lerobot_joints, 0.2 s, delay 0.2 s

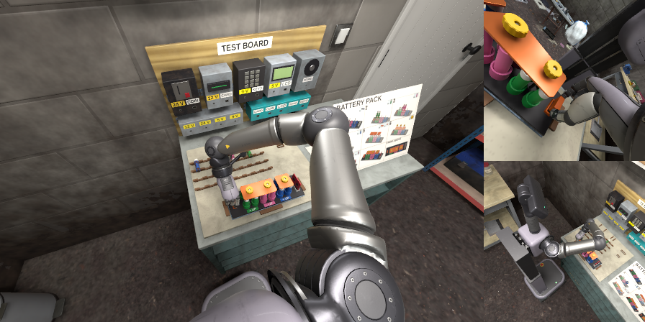R joints 104 38 54 100 130 83 52, 372 -120 900, 0 -1 -100, -99 10 0, 14, tips 13 21 104, 13 59 105, 6 37 55, -8 35 49. Torso joints 798. Base. Head -25 52. Camera 118 -34 1464, 56 -26 -79, -42 -91 0
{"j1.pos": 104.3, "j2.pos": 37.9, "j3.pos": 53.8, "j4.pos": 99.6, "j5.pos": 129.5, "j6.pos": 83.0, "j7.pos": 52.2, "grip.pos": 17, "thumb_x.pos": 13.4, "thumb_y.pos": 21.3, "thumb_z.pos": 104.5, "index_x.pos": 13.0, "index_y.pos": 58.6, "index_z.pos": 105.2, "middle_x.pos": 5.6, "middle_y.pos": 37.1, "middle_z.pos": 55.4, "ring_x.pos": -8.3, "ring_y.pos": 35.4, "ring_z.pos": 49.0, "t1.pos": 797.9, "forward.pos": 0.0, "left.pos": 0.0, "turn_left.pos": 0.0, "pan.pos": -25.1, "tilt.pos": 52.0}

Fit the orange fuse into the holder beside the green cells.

{"j1.pos": 104.2, "j2.pos": 32.7, "j3.pos": 52.6, "j4.pos": 97.2, "j5.pos": 129.3, "j6.pos": 85.6, "j7.pos": 55.6, "grip.pos": 0, "thumb_x.pos": 12.8, "thumb_y.pos": 26.8, "thumb_z.pos": 103.4, "index_x.pos": 13.5, "index_y.pos": 51.8, "index_z.pos": 104.1, "middle_x.pos": 5.5, "middle_y.pos": 36.8, "middle_z.pos": 54.7, "ring_x.pos": -8.3, "ring_y.pos": 35.5, "ring_z.pos": 48.8, "t1.pos": 797.8, "forward.pos": -0.2, "left.pos": 0.0, "turn_left.pos": 0.0, "pan.pos": -25.0, "tilt.pos": 52.1}
